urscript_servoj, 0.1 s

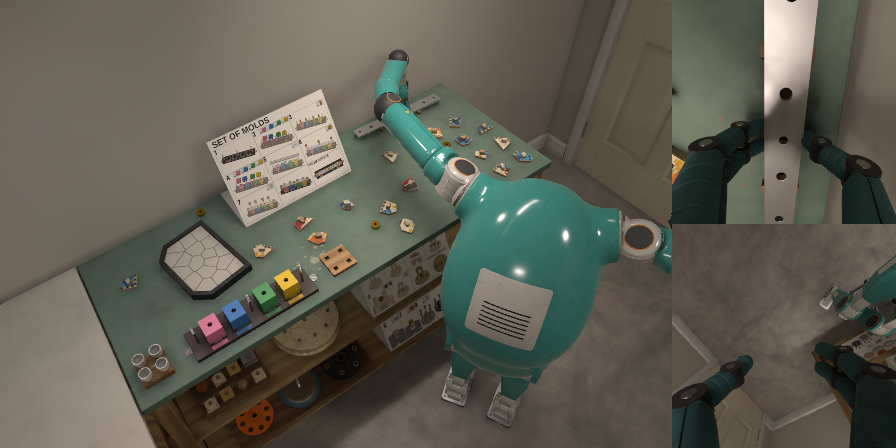R joints -38 91 86 134 -69 99 100, 287 -390 108, 0 -1 -100, -51 86 0, 67, tips 0 -43 145, 12 42 147, -12 42 147. L joints 109 91 -91 56 -71 83 46, 540 597 25, 0 -1 -100, 53 85 0, 34, tips 0 25 145, 12 -26 146, -12 -26 146. Torso joints 353. Base. Camera -994 -16 1354, 55 34 -76, 45 -89 -7
servoj([-0.6623, 1.5963, 1.5085, 2.3365, -1.2026, 1.7307, 1.7523]) # right
rq_move(119) # right
set_thumb([0.000, -0.043, 0.145]) # right
set_index([0.012, 0.042, 0.147]) # right
set_middle([-0.012, 0.042, 0.147]) # right
servoj([1.9014, 1.5839, -1.5859, 0.9809, -1.2471, 1.4518, 0.8081]) # left
rq_move(187) # left
set_thumb([0.000, 0.025, 0.145]) # left
set_index([0.012, -0.026, 0.146]) # left
set_middle([-0.012, -0.026, 0.146]) # left
set_torso([0.353])
set_base([0.000, 0.000, 0.0000])

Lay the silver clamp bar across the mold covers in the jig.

servoj([-0.6624, 1.5942, 1.5081, 2.3370, -1.2031, 1.7306, 1.7508]) # right
rq_move(117) # right
servoj([1.9581, 1.6080, -1.5642, 1.0131, -1.2782, 1.5186, 0.8029]) # left
rq_move(217) # left
set_thumb([0.000, 0.000, 0.135]) # left
set_index([0.012, -0.005, 0.139]) # left
set_middle([-0.012, -0.005, 0.139]) # left
set_base([0.000, 0.000, 0.0002])
